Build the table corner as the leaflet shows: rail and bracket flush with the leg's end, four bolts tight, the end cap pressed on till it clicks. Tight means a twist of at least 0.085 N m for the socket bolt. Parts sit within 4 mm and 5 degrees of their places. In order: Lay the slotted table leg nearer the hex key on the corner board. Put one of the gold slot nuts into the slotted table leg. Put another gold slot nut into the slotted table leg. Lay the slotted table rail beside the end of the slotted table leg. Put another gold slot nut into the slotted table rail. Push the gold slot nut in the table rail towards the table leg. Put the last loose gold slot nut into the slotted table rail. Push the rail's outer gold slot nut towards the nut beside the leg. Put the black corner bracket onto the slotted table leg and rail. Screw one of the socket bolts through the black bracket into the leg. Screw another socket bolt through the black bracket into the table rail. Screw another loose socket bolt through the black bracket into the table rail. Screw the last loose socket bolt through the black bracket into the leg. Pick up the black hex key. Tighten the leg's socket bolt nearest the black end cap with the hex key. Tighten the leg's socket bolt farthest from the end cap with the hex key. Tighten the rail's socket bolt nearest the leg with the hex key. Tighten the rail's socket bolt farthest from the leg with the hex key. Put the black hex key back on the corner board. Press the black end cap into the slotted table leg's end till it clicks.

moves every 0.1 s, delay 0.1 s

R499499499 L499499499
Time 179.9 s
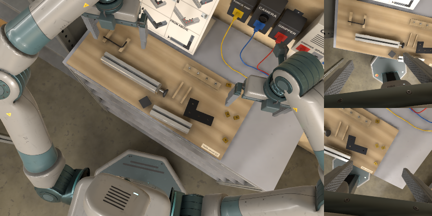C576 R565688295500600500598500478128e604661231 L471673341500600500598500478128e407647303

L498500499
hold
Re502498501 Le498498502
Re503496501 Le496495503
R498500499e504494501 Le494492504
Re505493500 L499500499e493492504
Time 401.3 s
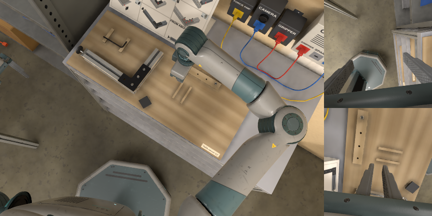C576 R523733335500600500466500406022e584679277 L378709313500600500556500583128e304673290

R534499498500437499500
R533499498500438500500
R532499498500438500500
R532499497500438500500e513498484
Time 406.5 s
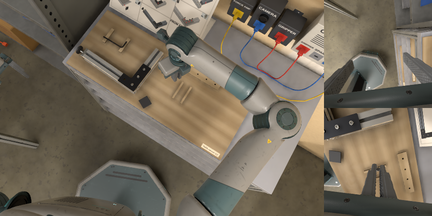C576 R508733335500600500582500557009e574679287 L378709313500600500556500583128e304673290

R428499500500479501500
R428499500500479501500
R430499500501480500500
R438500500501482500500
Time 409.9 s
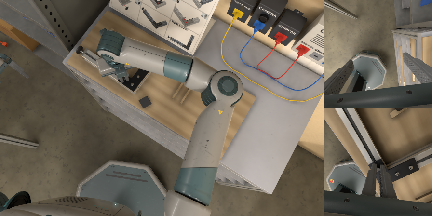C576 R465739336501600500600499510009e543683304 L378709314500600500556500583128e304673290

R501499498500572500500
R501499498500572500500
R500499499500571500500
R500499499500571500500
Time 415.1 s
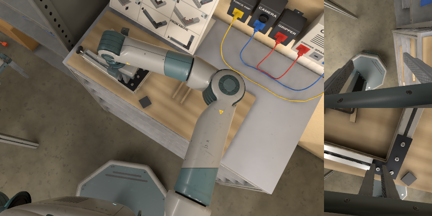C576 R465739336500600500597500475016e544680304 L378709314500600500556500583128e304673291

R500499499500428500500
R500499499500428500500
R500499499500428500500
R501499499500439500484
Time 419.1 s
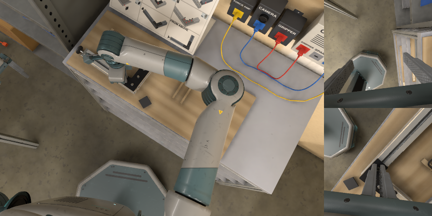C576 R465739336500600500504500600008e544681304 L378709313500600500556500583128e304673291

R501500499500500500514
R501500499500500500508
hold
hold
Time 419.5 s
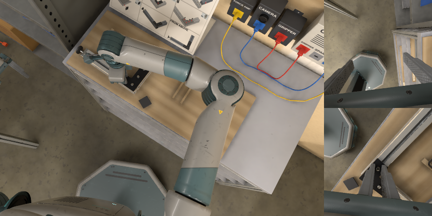C576 R465740336500600500504500600016e544681304 L378709314500600500556500583128e304673291

R501498498501495500500
R501498498501474500500
R501499499500452500500
R501499499500435500500
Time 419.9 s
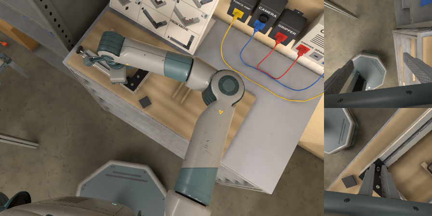C576 R465739336500600500480500598016e544681304 L378709313500600500556500583128e304673291

R500499499500430500500
R500499499500428501500
R501499499500428500500
R501499499500428500500
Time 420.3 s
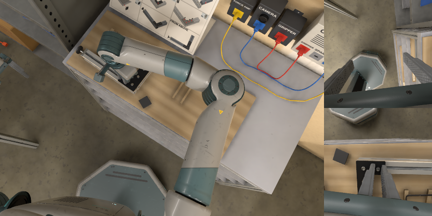C576 R465739336500600500414500551016e544680304 L378709313500600500556500583128e304673290

R501499499500428500500
R500499499500428500500
R501499499500428501500
R501499499500428501500
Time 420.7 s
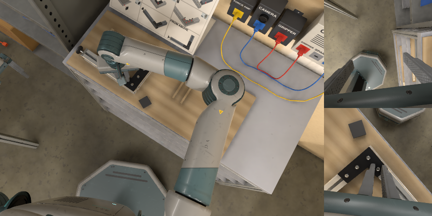C576 R465739336500600500405500469016e544680304 L378709314500600500556500583128e304673290

R501499499500428500500
R501499499500428500500
R500499499500428500500
R500499499500428500500
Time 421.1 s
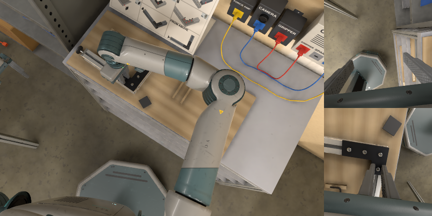C576 R465739336500600500461500408016e544680304 L378709313500600500556500583128e304673290

R501499499500428500500
R501499499500428500500
R501499499500428500500
R501499499500428500500
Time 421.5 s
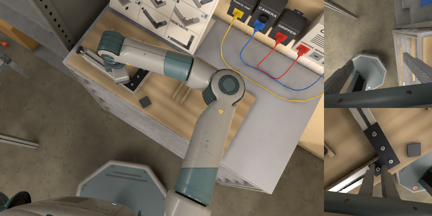C576 R465739336500600500544500410016e544679304 L378709313500600500556500583128e304673291

R501499499500428500500
R501499499500428500500
R501499498500428500500
R501499498500428500500
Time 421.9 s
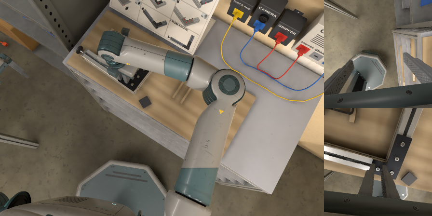C576 R465739336500600500596500474016e544679304 L378709313500600500556500583128e304673290

R501499499500428500500
R501499499500428500500
R501499499500428500500
R500499499500430500484
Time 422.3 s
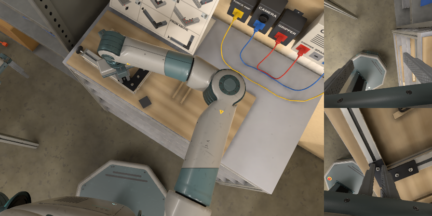C576 R465739336500600500583500555016e544679304 L378709314500600500556500583128e304673290

R500499499500447500500
R500499499500470500500
hold
R501500499500499500500
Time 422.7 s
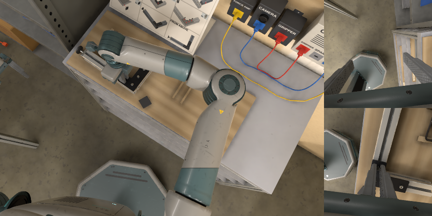C576 R465739336500600500549500587009e544679304 L378709314500600500556500583128e304673291

R501500499500519500500
R501500499500542500500
R501500498500561500500
R501500499500569500500
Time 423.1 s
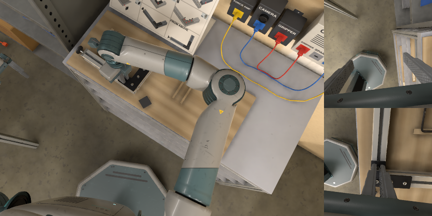C576 R465739336500600500578500562009e544679304 L378709313500600500556500583128e304673290

R501500499500571500500
R501500499500572500500
R501500499500572500500e500500500
R501500499500572500500
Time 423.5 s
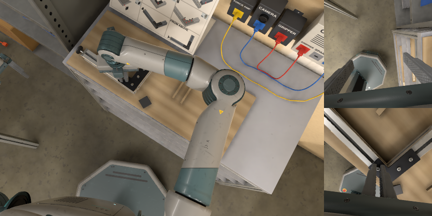C576 R465739336500600500599500483009e544680304 L378709313500600500556500583128e304673291

R501500499500572500500
R501500499500572500500
R501500499500572500500
R501500499500572500500
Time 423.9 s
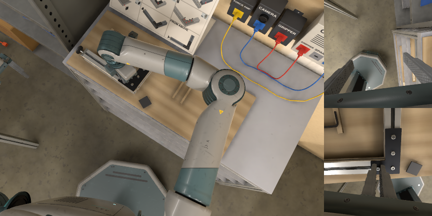C576 R465739336500600500552500415009e544680304 L378709313500600500556500583128e304673291

R501500499500572500500
R501500499500572500500
R501500499500572500500
R501500498500572500500
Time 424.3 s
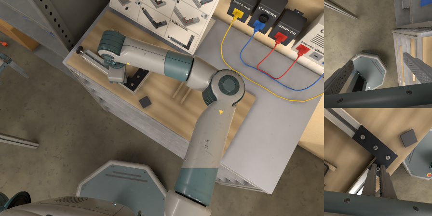C576 R465739336500600500470500405009e544680304 L378709313500600500556500583128e304673291

R501500498500572500500e498498501
R501500498500572500500
R501500498500572500500
R501500498500572500500
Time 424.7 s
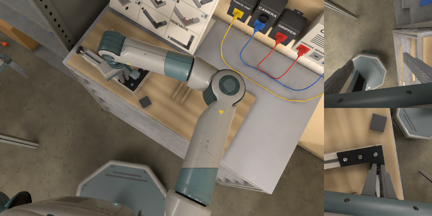C576 R465739336500600500409500459009e544680304 L378709314500600500556500583128e304674291

R501500498500572500500
R501500499500572500500
R500500499500571500500
R500500499500571500500
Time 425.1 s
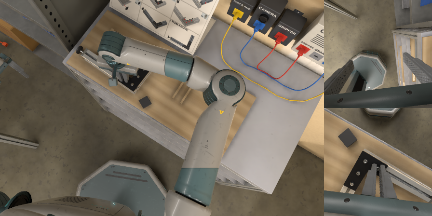C576 R465739336500600500409500542009e544680304 L378709313500600500556500583128e304674291

R500500499500572500500
R500500499500572500500
R500500499500572501500
R500500499500559501500
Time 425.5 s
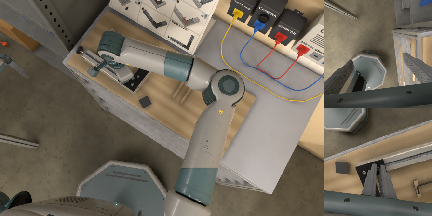C576 R465739336500600500461500592009e544680304 L378709313500600500556500583128e304674291

R501500499500537500500
hold
R501500499500504500500
hold
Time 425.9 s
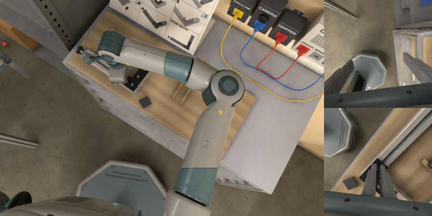C576 R465740336500600500503500600009e544681304 L378709313500600500556500583128e304674291

hold
R501500499500500500514
R501500499500500500507
hold
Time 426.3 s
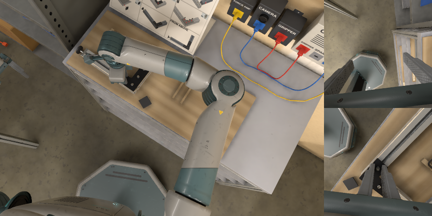C576 R465740336500600500504500600018e544681304 L378709314500600500556500583128e304674291

hold
R500498498500487500500
R500498498500464500500
R500499499500443500500
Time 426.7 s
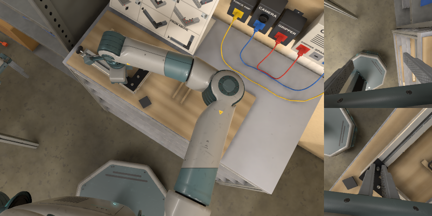C576 R465740336500600500490500599016e544681304 L378709313500600500556500583128e304674291

R501499499500432500500
R501499499500429500500
R501499499500428501500
R501499499500428501500
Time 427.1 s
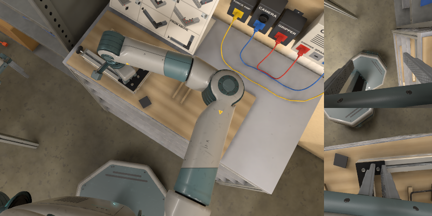C576 R465740336500600500420500560016e544681304 L378709314500600500556500583128e304674291

R501499499500428501500
R501499499501428500500
R501499499501428500500
R501499499500428500500
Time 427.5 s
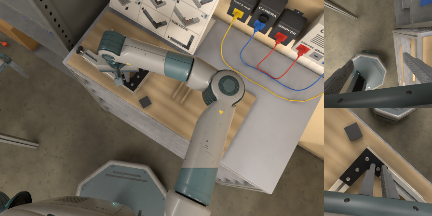C576 R465740336500600500402500480016e544681304 L378709314500600500556500583128e304674291

R501499499500428500500
R500499499500428500500
R500499499500428500500
R500499499500428500500
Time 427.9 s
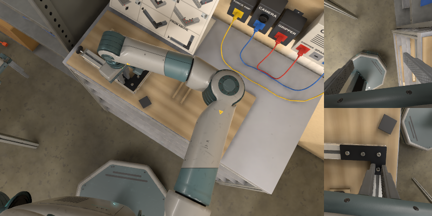C576 R465740336500600500451500413016e544680304 L378709314500600500556500583128e304674291

R501499499500428500500
R501499498500428500500
R501499499500429500500
R501499499499429500500e500496500
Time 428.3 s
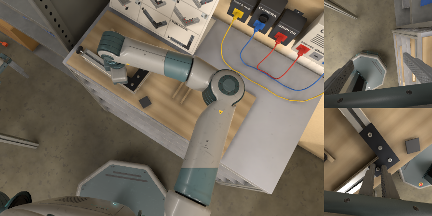C576 R465740336500600500533500406016e544680304 L378709314500600500556500583128e304674291

R501499499499428500500
R501499499500428500500
R501500498500428500500
R501499499500428500500
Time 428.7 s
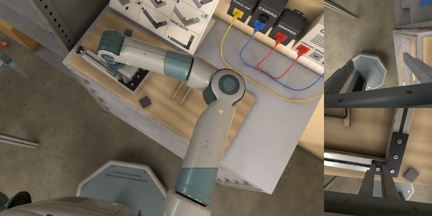C576 R465740336500600500592500462016e544679304 L378709313500600500556500583128e304673291

R501499499500428500500
R501499499500428500500
R500499499500428500500
R501499499500428500500
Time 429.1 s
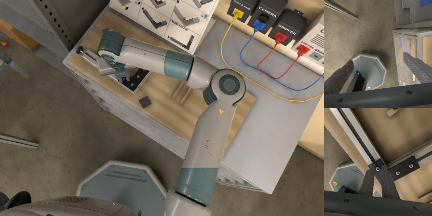C576 R465740336500600500590500545016e544679304 L378709313500600500556500583128e304673291

R501499499500435500484
R501499499500456500500
hold
hold
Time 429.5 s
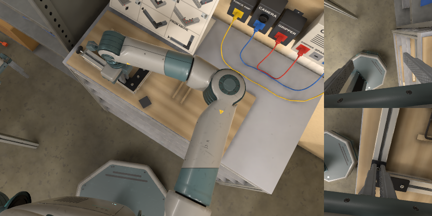C576 R465739336500600500550500587009e544679304 L378709313500600500556500583128e304673291

R501499498500506500500
R501499498500528500500
R501499498500550500500
R500500499500566500500
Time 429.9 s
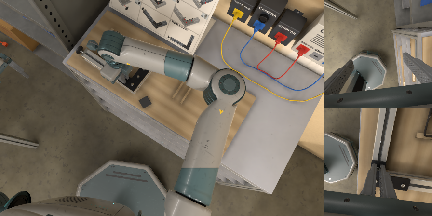C576 R466739336500600500563500578009e544679304 L378709314500600500556500583128e304673291

R500500499500571500500
R500500499500572500500
R500499499500572500500
R500499499501572500500
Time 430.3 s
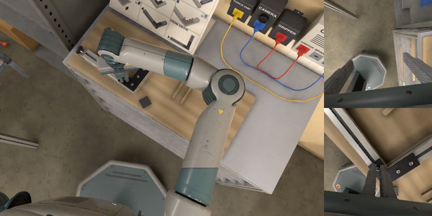C576 R465740336501600500600499496009e544679304 L378709313500600500556500583128e304673291

R501499499501572500500
R501500499501571500500
R501500499500572501500
R501500499500572501500
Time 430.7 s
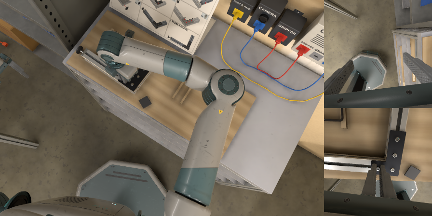C576 R465740336501600500563499422009e544680304 L378709313500600500556500583128e304673291

R501500499500572500500e500500500
R501500499500572500500
R501500499500572500500
R501499499501572500500
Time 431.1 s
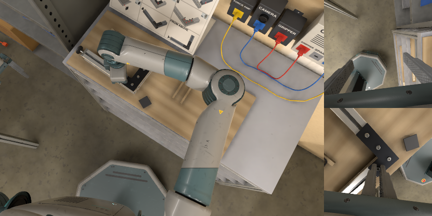C576 R465740336500600499483499401009e544680304 L378709313500600500556500583128e304673291

R501499499501572500500
R501499499500572499500
R501500499500572500500
R501500499500572500500
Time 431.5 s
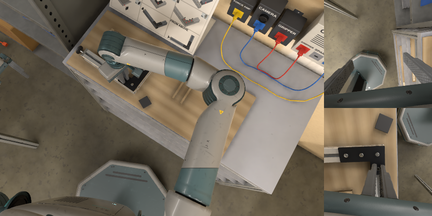C576 R465740336500600500415500448009e544680304 L378709313500600500556500583128e304673291

R501500499500571500500
R501499499500571500500
R501500499500572500500
R501500498500572499500e497500501
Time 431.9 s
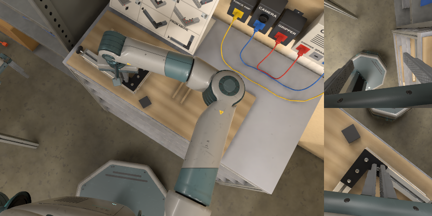C576 R465740336499600500404500529009e544681304 L378709314500600500556500583128e304673291

R501500498500572500500
R500500498500572500500
R500500499500572500500
R500500499500569500500
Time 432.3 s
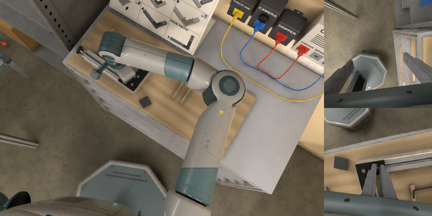C576 R465740336500600501450499586009e544681304 L378709313500600500556500583128e304673290

R500500499500550500500
R500500498500528500500
hold
hold
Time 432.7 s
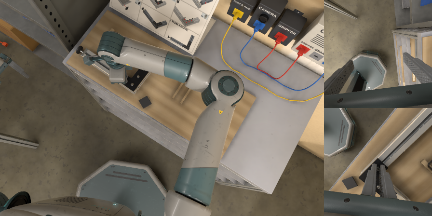C576 R465740336501600501503499600009e544682304 L378709314500600500556500583128e303673290

hold
hold
R500499499499499501515
R500499499499499501507
hold
